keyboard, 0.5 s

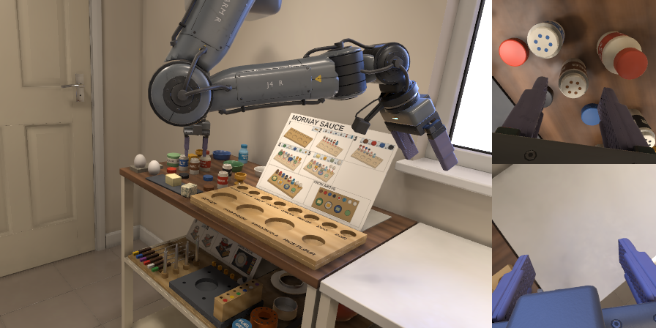R 370 158 717, 61 79 9, 25 -9 -96, 94. L -160 370 1392, 0 100 0, 98 0 21, 56. Base. Camera 453, 2 27 96, 100 -9 0

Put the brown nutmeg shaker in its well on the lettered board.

L> f44 x30
